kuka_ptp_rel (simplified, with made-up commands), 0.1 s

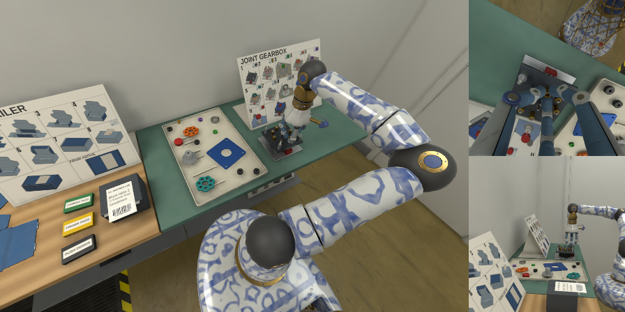R joints -76 -65 -78 108 -63 93 -78, 347 -293 88, 0 0 -100, 8 100 0, 8, tips 0 -11 146, 10 6 147, -11 7 147. Torso joints 447. Base. Camera 6 117 613, 54 -27 -80, -45 -89 0

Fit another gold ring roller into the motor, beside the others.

PTP_REL {A1 0.01, A2 -0.22, A3 -0.39, A4 0.31, A5 -0.32, A6 -0.39, A7 0.10}
GRIP(0.0)
